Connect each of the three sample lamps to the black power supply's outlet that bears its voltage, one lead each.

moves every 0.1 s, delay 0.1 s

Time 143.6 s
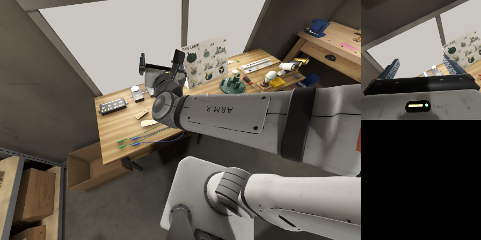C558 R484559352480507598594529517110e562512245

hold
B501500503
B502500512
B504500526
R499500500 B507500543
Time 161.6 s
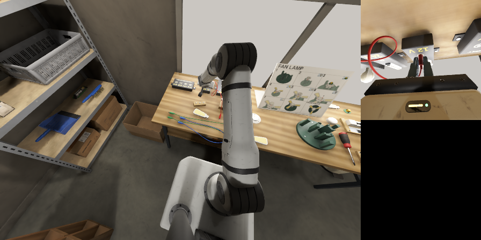C558 R553665438526573563408500538011e541553338

R501497500
hold
hold
R500499499500500500500
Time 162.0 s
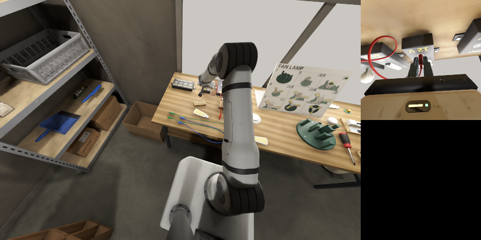C558 R553665438526574562408500538011e541553338

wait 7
R500499500500500500515
hold
hold
R500500499
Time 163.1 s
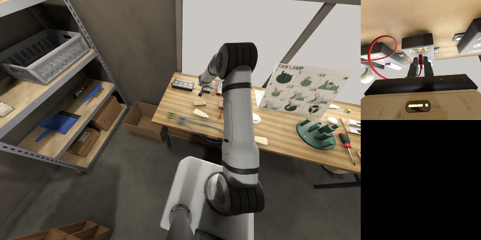C558 R553665438526574562408500538017e541553338

hold
R498495496
R496487490500499499500
R493476483
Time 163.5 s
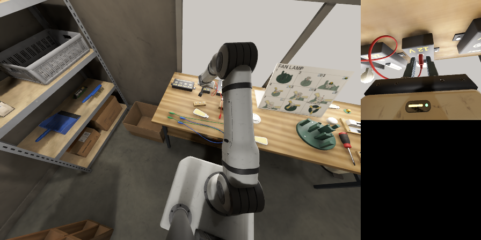C558 R553664437526574562408500538026e541552337

R492467478500498499500
R494459474499499496500
R499453470496501491500
R508457464491504488500
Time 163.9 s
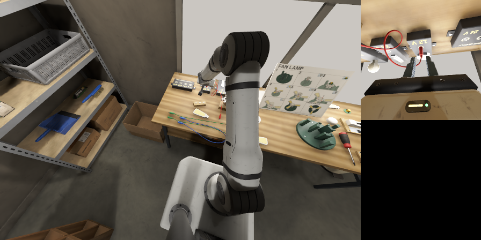C558 R550652429526573563407502536026e539542328

R518468456485506488500
R525482452479507492500
R527491451475507496500
R526497452473506501500
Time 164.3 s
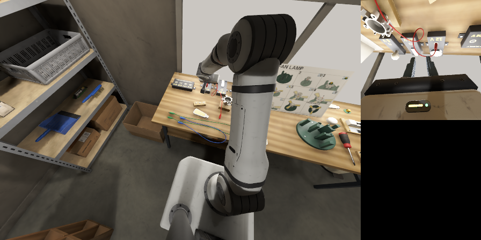C558 R556638413541578548411523540026e539531316

R524501454473505505500
R520503457475505510500
R518505459476504514500
R516508461478503517500
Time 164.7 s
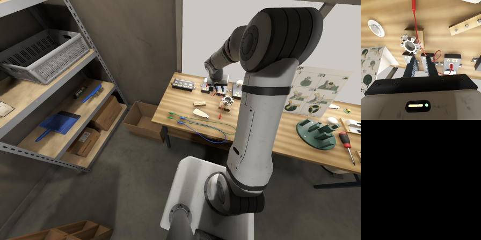C558 R566638395539591516412532536026e544528312

R513512464480503520500
R509518468483503522500
R505522472485502522500
R502525477487501520500
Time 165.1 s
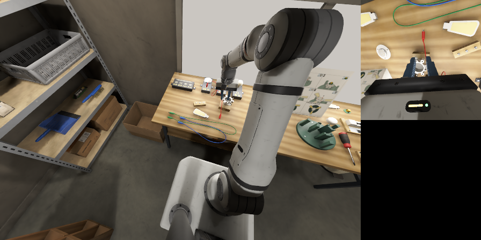C558 R572643381515598489407518533026e553529314

R499525484489501517500
R498523489492500512500
R498519493494500506500
R498512495
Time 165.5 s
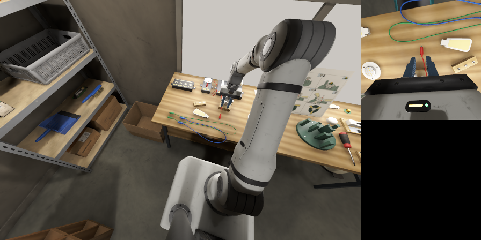C558 R572653373492596474405501532026e560535320

R499505498
hold
hold
hold
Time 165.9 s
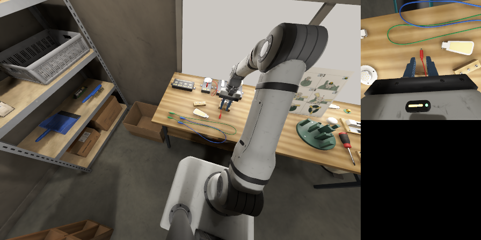C558 R572656372491595471405500532026e561537322

R500506500499500501500
R499514499499501501500
R499522498
R498524497499501500500
R498525495498501500500
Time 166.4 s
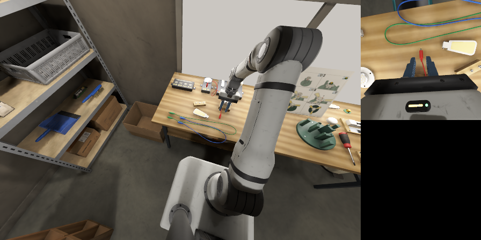C558 R571661372489595470406500533026e562539325

R499524496
R499520496
R499515497
R499510498
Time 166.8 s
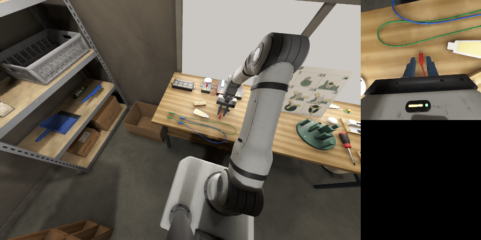C558 R571670370489594469406500534026e563544330

R499506499
R500503499
hold
hold
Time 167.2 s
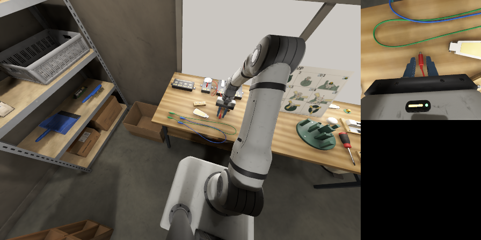C558 R570673370489594469406500534026e563546331

R500499500500500500474
hold
hold
hold
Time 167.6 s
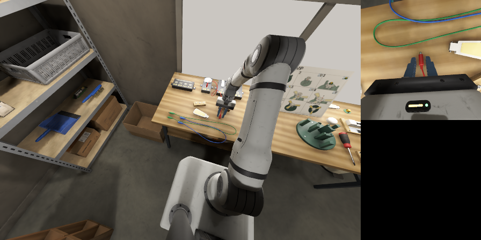C558 R571673370489594469406500534019e563546331

hold
hold
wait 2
R500491501502500500500
R500480503504500500500
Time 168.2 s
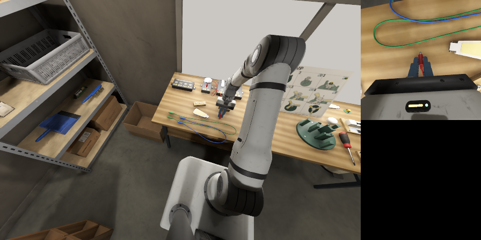C558 R570673370489594469406500534011e563546331

R502464506508500497500
R503453510510500494500
R505442513514501489500
R506436515516501486500
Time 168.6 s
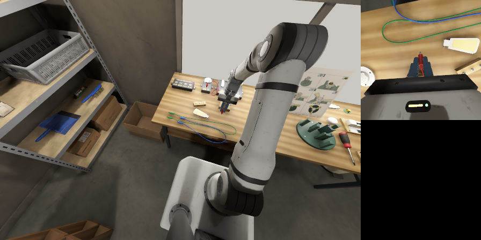C558 R571658373494598480406502534011e560537322

R506431517519501485500
R505430519520501485500
R502431522522502485500
R498432526523502486500
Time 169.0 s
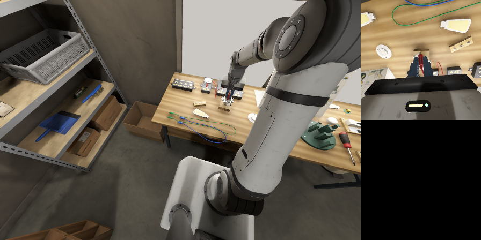C558 R573630380515599506408511538011e553522302

R490435532524500487500
R482440538525498489500
R471451545524497492500
R462463549522495494500
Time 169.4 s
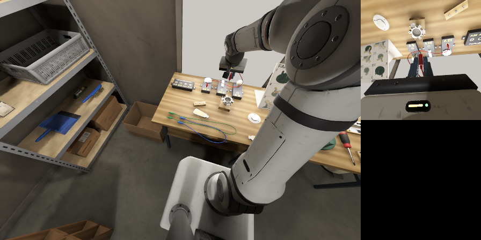C558 R568605394530587538410513541011e548515287

R455479553519494496500
R450492553516493497500
R448505551514492499500
R448515549512492500500
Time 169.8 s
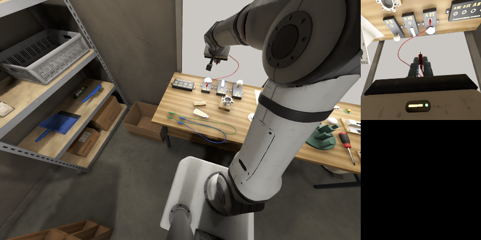C558 R549597414530574561407508536011e543517292

R451525546509492502500
R453535543507492502500
R458545538505493503500
R462552533503494503500
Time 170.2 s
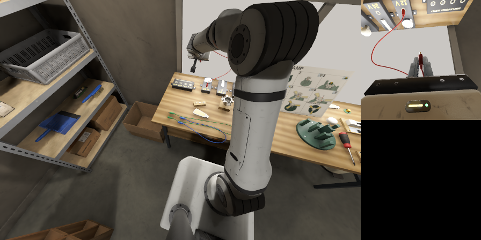C558 R530607432521567572404502527011e535525307

R469559528500494503500
R474564523499495503500
R479567517497496502500
R483566513496497501500
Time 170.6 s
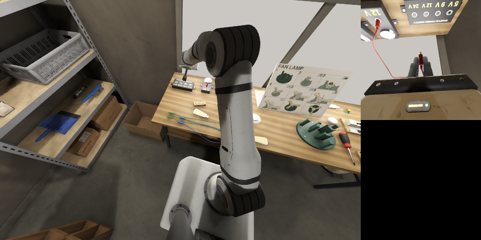C558 R517631443513567573402498520011e529538323

R489558509495498500500
R493548506496499499500
R495534503497499499500
R497523501
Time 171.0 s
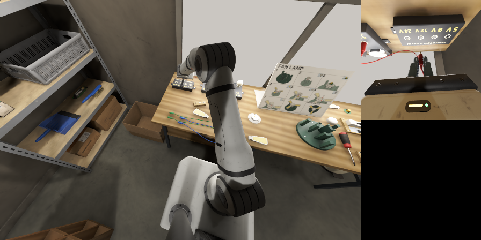C558 R512653446512571569402499517011e524552334

R499511500499500500500
hold
R500500500
hold
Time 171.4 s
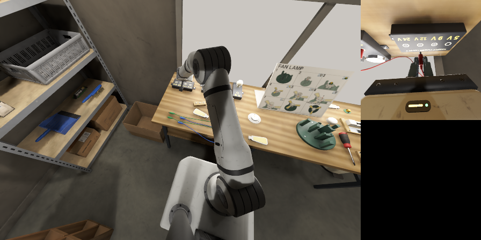C558 R512657447512572568401500517011e523556337

hold
R500501500
R500502499
R499504499
R499505500
R499505500
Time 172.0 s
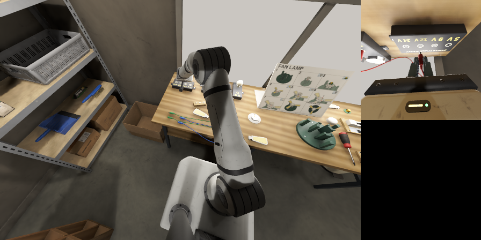C558 R512658446512572568402500517011e523556337

R500504500
R500504499
R500504500
R500505500
